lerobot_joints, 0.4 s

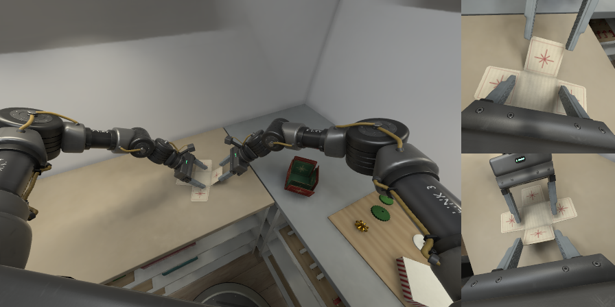R joints 83 4 -110 70 -31 20 -114, 559 110 857, -9 66 -74, 99 14 0, 64. L joints 84 43 -121 92 -19 17 -119, 548 191 817, 10 -67 -74, -99 -15 0, 87. Torso joints 728. Base. Camera 129 13 1425, 68 10 -73, 14 -99 0
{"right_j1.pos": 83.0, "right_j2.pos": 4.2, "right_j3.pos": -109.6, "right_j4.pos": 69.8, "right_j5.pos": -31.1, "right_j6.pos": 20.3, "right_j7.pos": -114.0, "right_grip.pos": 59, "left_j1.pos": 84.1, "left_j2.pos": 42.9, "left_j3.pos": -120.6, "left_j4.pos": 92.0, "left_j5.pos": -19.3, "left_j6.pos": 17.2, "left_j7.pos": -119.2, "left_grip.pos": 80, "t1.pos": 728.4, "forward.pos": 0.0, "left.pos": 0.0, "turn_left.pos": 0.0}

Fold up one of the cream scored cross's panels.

{"right_j1.pos": 82.3, "right_j2.pos": 5.4, "right_j3.pos": -110.0, "right_j4.pos": 69.9, "right_j5.pos": -30.5, "right_j6.pos": 20.7, "right_j7.pos": -115.1, "right_grip.pos": 77, "left_j1.pos": 84.0, "left_j2.pos": 42.9, "left_j3.pos": -120.6, "left_j4.pos": 91.8, "left_j5.pos": -19.3, "left_j6.pos": 17.3, "left_j7.pos": -119.2, "left_grip.pos": 79, "t1.pos": 728.3, "forward.pos": 0.0, "left.pos": 0.0, "turn_left.pos": 0.0}
